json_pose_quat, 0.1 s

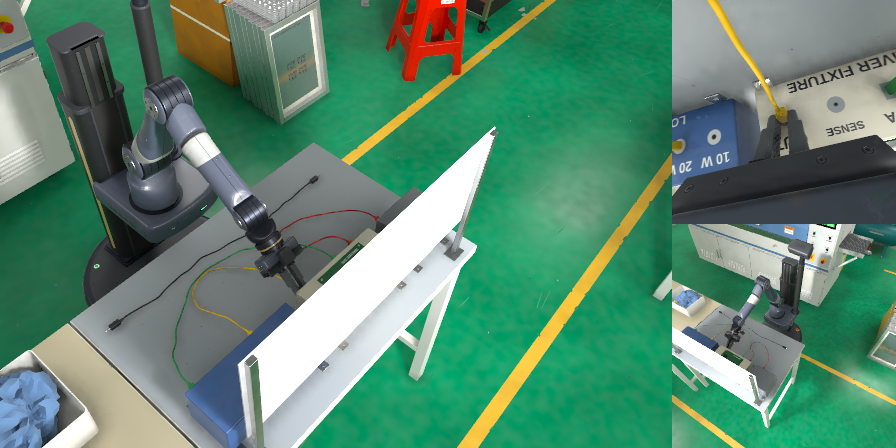R 705 -46 67, 74 -1 -67, 1 100 0, 12. Base. Camera 1277 -707 1345, -38 53 -76, 76 64 6
{"arm": {"position": [0.705, -0.046, 0.067], "rotation": [0.404, 0.003, 0.915, -0.002], "gripper": 0.012}, "base": [0.000, 0.000, 0.000]}

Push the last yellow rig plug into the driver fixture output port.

{"arm": {"position": [0.704, -0.046, 0.067], "gripper": 0.029}}
